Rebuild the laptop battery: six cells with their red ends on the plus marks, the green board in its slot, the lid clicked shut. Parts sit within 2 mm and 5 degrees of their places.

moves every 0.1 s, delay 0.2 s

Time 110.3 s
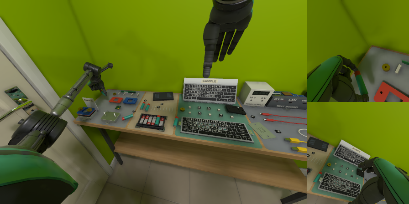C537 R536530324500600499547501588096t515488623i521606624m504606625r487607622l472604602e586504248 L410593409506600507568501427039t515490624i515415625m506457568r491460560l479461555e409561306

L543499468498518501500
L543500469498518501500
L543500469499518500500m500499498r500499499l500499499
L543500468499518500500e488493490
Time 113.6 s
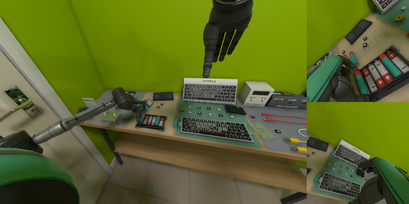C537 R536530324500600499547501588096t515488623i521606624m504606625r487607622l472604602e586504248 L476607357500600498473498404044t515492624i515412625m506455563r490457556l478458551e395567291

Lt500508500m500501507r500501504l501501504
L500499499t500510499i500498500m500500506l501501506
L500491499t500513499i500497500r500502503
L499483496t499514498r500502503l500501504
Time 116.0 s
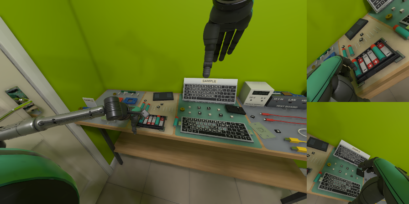C537 R536529324500600499547500588096t515488623i521606624m504606625r487607622l472604602e586504249 L472605344500600501474501404053t515500624i514407625m506457574r490460566l479461560e386549287

Li502499500
hold
hold
L497498501
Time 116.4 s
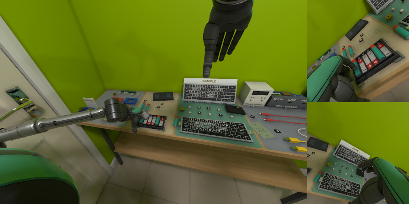C537 R536529324500600500547500588096t515488623i521606624m504606625r487607622l472604602e586504249 L473606344501600503474503404054t515500624i514406625m506457574r490460566l479461560e386550288

L497486504
L499471517
L500463527499499500500
L500470539i499500500
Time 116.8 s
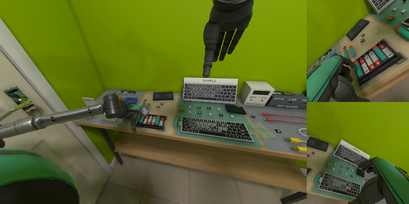C537 R535529324500600499547501588096t515488623i521606624m504606625r487607622l472604602e586504248 L472602345500600501474501403054t515500624i516406625m506457574r490460566l479461560e386548287

L500483548499499500500
L502493553
L503499554501499500500
L502506552501498500500
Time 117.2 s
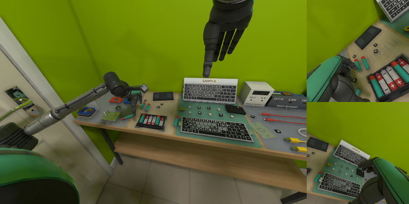C537 R535529324500600499547500588096t515488623i521606624m504606625r487607622l472604602e586504248 L473591363500600499475499403054t515500624i515406625m506457574r490460566l479461560e394560293

L501511547
L500514533
L499515518
L498511507
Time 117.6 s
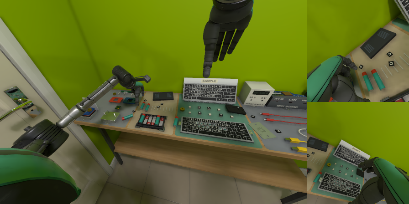C537 R535529324500600499547500588096t515488623i521606624m504606625r487607622l472604602e586504248 L474594383500600498476498403054t515500624i515406625m506457574r490460566l479461560e408568302

hold
L499500500501499500500
hold
L500501500
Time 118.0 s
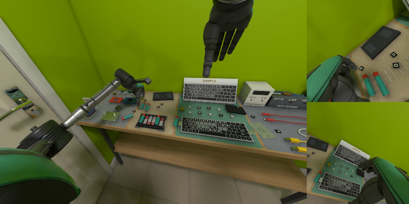C537 R535529324500600499547501588096t515488623i521606624m504606625r487607622l472604602e586504248 L474598387500600499476499403054t515500624i515406625m506457574r490460566l479461560e411570303

L500507501
L500514501500501500500
L501519501500502500500
L501520501
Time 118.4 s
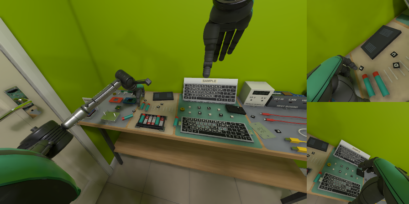C537 R535529324500600499547501588096t515488623i521606624m504606625r487607622l472604602e586504248 L474600387500600500476500403054t515500624i515406625m506457574r490460566l479461560e411570303

L500517500
L500511500t500497500i500504500
L500506500t500491500i500509500
L500503500t500487500i500513500
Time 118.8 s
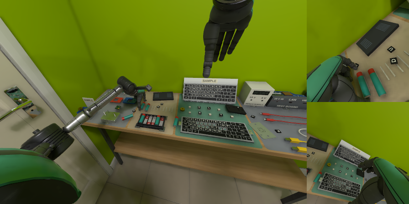C537 R535529324500600499547501588096t515488623i521606624m504606625r487607622l472604602e586504248 L474608387500600500475500403054t515500624i515406625m506457574r490460566l479461560e411572301

L500501500t500496500i500504500
Lt500492500i500508500m500500498r500500498l500500498
Lt501487500i501513500m500500497r500500497
L500498499t501485499i501514499m500500497l501500497
L500488498t501484499i502515499m500500497r500500497
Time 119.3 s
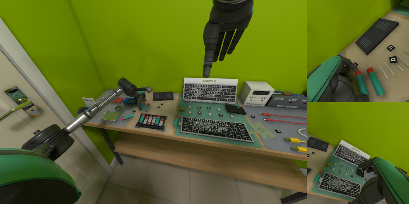C537 R535529324500600499547501588096t515488623i521606624m504606625r487607622l472604602e586504248 L474609387500600500475500403041t515492624i515415625m506457574r490460565l478461559e411573301

L501475496m500500497r500500497l501499498
L503465486i501515499m500500497l501500498
L506462474m500500497r500500497l500500498e488486500
L509471461500501500500
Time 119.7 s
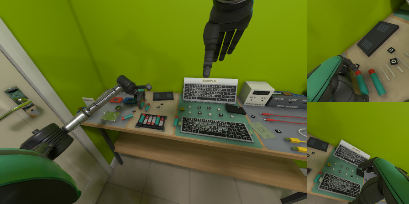C537 R535529324500600499547501588096t515488623i521606624m504606625r487607622l472604602e586504248 L475604386500600500475500403040t515491625i516416625m506457570r491460561l479460556e410572302

L511485452m500500497r499499497l500500498
L512499449
L511508453m500500497l500499498
L508515467
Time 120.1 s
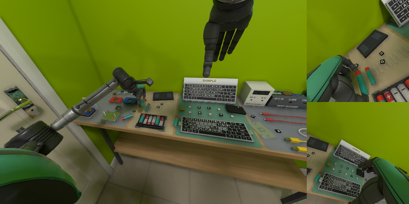C537 R535529324500600499547501588096t515488623i521606624m504606625r487607622l472604602e586504248 L478592371500600501474501403040t515491625i515416625m506456566r490460559l479460554e404567299

L504517483499501500500m500499498r500499499
L502511493
L501504498m500499499r500499499l500499499
hold
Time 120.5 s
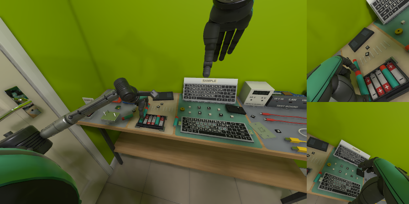C537 R535529324500600499547501588096t515488623i521606624m504606625r487607622l472604602e586504248 L481597357500600500474500403040t515491625i515416625m506456563r490459557l478459552e399567295

hold
L499507500499500501500
L498514500
L499515499499500500500
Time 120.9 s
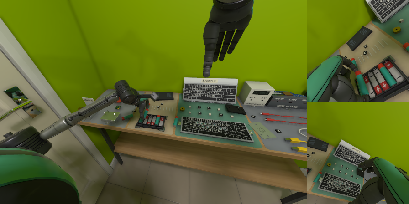C537 R535529324500600499547501588096t515488623i521606624m504606625r487607622l472604602e586504248 L481598356500600500474500404040t515491625i515416625m506455562r490458556l478458551e399567295

L499512499
L500510500
L500508500t501489499i501511499r500499500
Lt500496500i500504500
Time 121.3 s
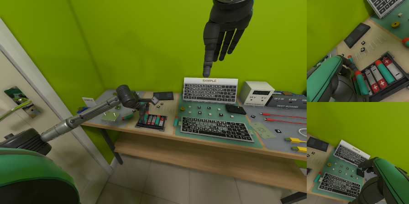C537 R535529324500600499547501588096t515488623i521606624m504606625r487607622l472604602e586504248 L481604356500600498474498404040t515491625i515416625m506455562r490458556l478458551e399568294

Lt500501500i500499500r500501500
Lt500501500i500499500r500501500
Lt500502500i500498500
Lt500502500i500498500
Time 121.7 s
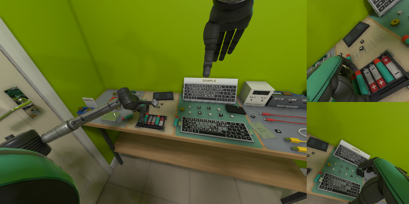C537 R535529324500600499547501588096t515488623i521606624m504606625r487607622l472604602e586504248 L481606356500600499474499404042t515492625i515415625m506455562r490458556l478458551e399569293

Lt500504500i500495500m500500502r500500501l500501501
Lt500505500m500501506r500502503
Lt500506500m500501508r500501506l501502505
Lm500501507r500501504l501501504
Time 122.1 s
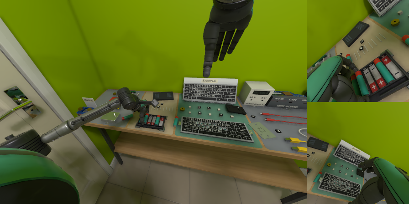C537 R535529324500600499547501588096t515488623i521606624m504606625r487607622l472604602e586504248 L481606356500600499474499404045t515493625i515412625m506455563r490458556l478459551e399569293

L500499499t499509499i500498500m500500506r500500503
L500491499t499511499i500497500r500500502l500500502
L500483496t499512499r500500502
L496485485501500500500t500505499m500500501r500500502l500500502
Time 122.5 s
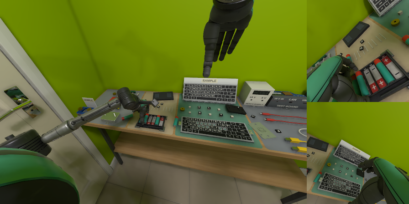C537 R535529324500600499547501588096t515488623i521606624m504606625r487607622l472604602e586504248 L481606356500600499474499404047t515494625i515409625m506457572r490460562l479460556e399569293

L493494473502500500500t501498500r500500502
L493501467t501496500r500500502l500500502
L494502469500501500500r500500502
L496503480
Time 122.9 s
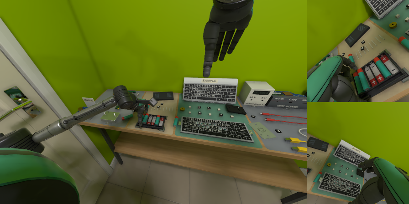C537 R535529324500600499547501588096t515488623i521606624m504606625r487607622l472604602e586504248 L479601350500600500474500403057t515504624i515406625m506457574r490460564l478460558e394564292

L498503492t500499500
hold
hold
hold
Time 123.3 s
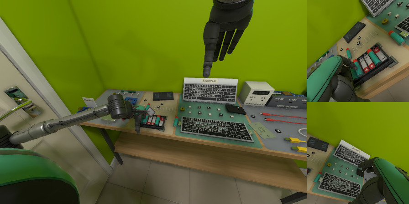C537 R535529324500600499547501588096t515488623i521606624m504606625r487607622l472604602e586504248 L477603342500600500473500404054t515501624i515406625m506457574r490460566l478460559e389557289

hold
L500501499
L500504500
L500507500
L500507500
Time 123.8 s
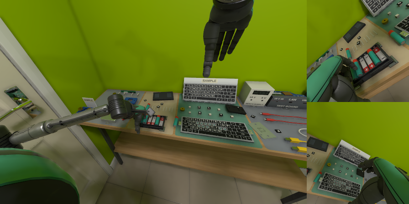C537 R535529324500600499547501588096t515488623i521606624m504606625r487607622l472604602e586504248 L477603342500600500473500404054t515500624i515406625m506457574r490460566l478460559e389557289

L499508500
L499509500i501500500
L499511500
L499512500
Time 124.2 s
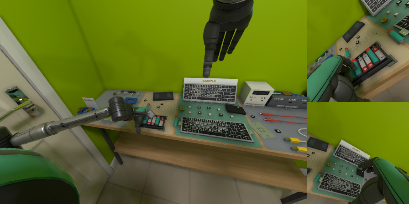C537 R535529324500600499547500588096t515488623i521606624m504606625r487607622l472604602e586504248 L477605342500600501473501404054t515500624i514407625m506457574r490460566l478460559e389558289

L499511500
Li502500501
hold
Li503500501
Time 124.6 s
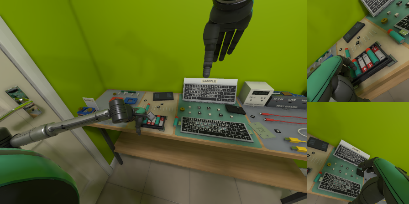C537 R535529324500600500547500588096t515488623i521606624m504606625r487607622l472604602e586504249 L478606342501600503473504404054t515500624i514406625m506457574r490460566l478460559e389558289

Li503502501
hold
L498504501i503503501
L498494502
L500480509i502504501
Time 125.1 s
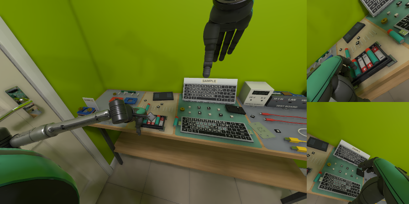C537 R536529324500600500547500588096t515488623i521606624m504606625r487607622l472604602e586504249 L478606342501600504473504404055t515500624i515404625m506457574r490460566l478460559e389558289

L501466519i500502500
L503465529499499500500i498500499
L504475539
L505487547
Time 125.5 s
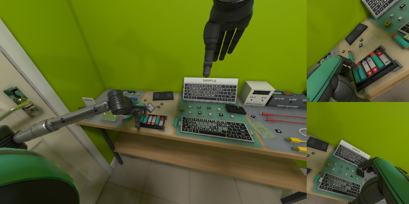C537 R535529324500600499547501588096t515488623i521606624m504606625r487607622l472604602e586504248 L478598346500600501473501404053t515500624i517408626m506457574r490460566l478460559e391559290

L505496551
L505503550i500499500
L505508546
L503513536
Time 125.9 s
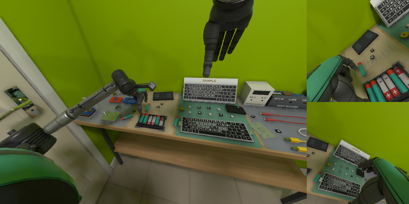C537 R535529324500600499547501588096t515488623i521606624m504606625r487607622l472604602e586504248 L480591365500600499473499404054t515500624i515407625m506457574r490460566l478460559e403567299

L501516522501499500500
L500514510
hold
hold
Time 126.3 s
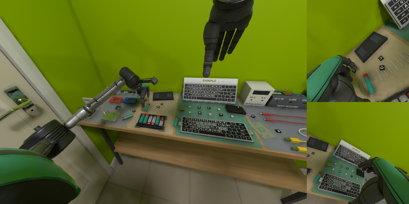C537 R535529324500600499547501588096t515488623i521606624m504606625r487607622l472604602e586504248 L482596380500600499473499404054t515500624i515406625m506457574r490460566l478460559e412571304

hold
L500508501500501500500
L501516503
L501522503500501500500
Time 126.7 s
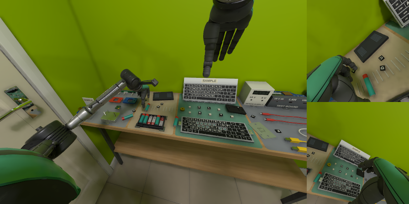C537 R535529324500600499547501588096t515488623i521606624m504606625r487607622l472604602e586504248 L482598381500600500474500403054t515500624i515406625m506457574r490460566l478460559e413571303

L500522502501502500500
L500517501
L500511500t500495500i500504500
L500506500t500490500i500510500
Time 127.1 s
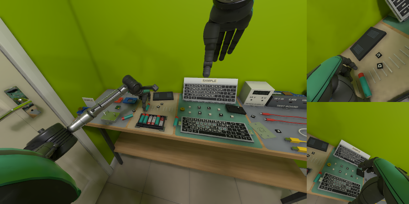C537 R535529324500600499547501588096t515488623i521606624m504606625r487607622l472604602e586504248 L482606382500600500472500404054t515500624i515406625m506457574r490460566l478460559e413573302

L500504500t500494500i500502500
Lt500493500i500506500m500500499r500500499l501500500
Lt500488500i500511500m500500497r500500497l501500498
Lt501484499i501517499
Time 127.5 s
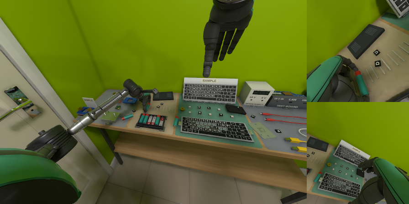C537 R535529324500600499547501588096t515488623i521606624m504606625r487607622l472604602e586504248 L482609382500600500471500404044t515493624i515413625m506457574r490460566l478460559e413574301

L500498499m500500497r500500497l501500497
L500489498t500484499i501516499m500500497r500500497
L501477497m500500497r500500497l500500498e498491504
L506467491m500500497r500500497l500500498
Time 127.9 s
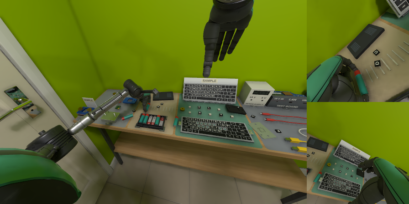C537 R535529324500600499547501588096t515488623i521606624m504606625r487607622l472604602e586504248 L483609382500600500471500404039t515490624i515415625m506456571r490460563l479460557e413574301

L512462483500499500500t501484499m500500497r500500497l500500498
L518468472
L523478464m500500497r500499498l500499498
L526490459
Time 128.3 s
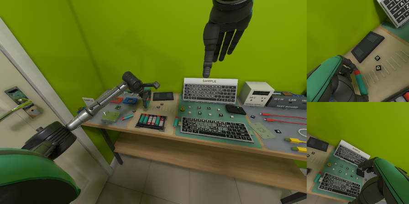C537 R536530324500600499547501588096t515488623i521606624m504606625r487607622l472604602e586504248 L485597378500600501472501404039t514490624i515415625m506456567r490460560l479460554e413571303

L528499458499499500500
L526507460m500499498r499499499l500499498
L523513465
L515517477
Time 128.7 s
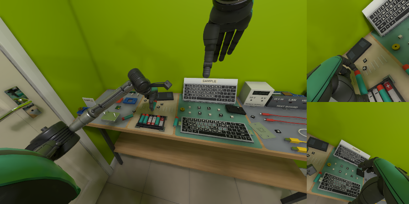C537 R536530324500600499547501588096t515488623i521606624m504606625r487607622l472604602e586504248 L495592361500600501473500404039t515490624i515415625m506456564r491459558l479459552e416573304

L507516488r500499499
L502510496
hold
L500500500
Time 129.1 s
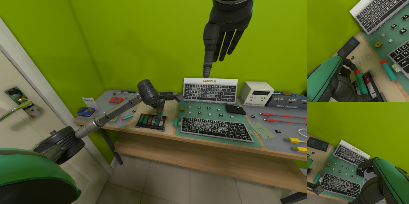C537 R536530324500600499547501588096t515488623i521606624m504606625r487607622l472604602e586504248 L502598351500600500473500404040t515490624i515415625m506455563r490458557l478458551e418578302

hold
L500500500
L500506500
L500513499e496500498
L500515499
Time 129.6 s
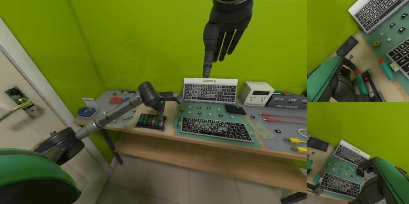C537 R536530324500600499547501588096t515488623i521606624m504606625r487607622l472604602e586504248 L502599350500600500473500404040t515490624i515415625m506455563r490458556l478458551e418578302

L500513499
L500510499
L500507500t501488499i501512499r500499500
L500504500t500496500i500504500
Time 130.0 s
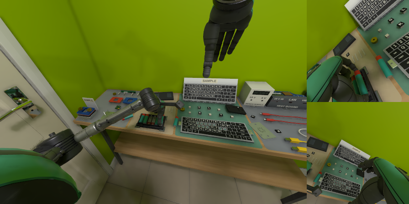C537 R536529324500600499547501588096t515488623i521606624m504606625r487607622l472604602e586504248 L502605350500600500473500404040t515490625i515415625m506455563r490458556l478458551e417578301

Lt500501500i500499500r500501500
Lt500501500i500499500r500501500
Lt500502500i500498500
Lt500503500i500498500
